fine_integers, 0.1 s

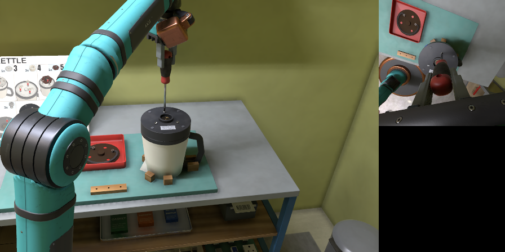R 423 -529 389, 0 0 -100, 15 -99 0, 31. Base. Camera -412 10 811, 67 -51 -54, -57 -82 7
42277,-52931,38851,31295,2343,55,3096,0,0,0

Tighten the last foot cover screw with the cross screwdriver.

42360,-52914,39106,31113,-4633,97,2165,2,-8,-1
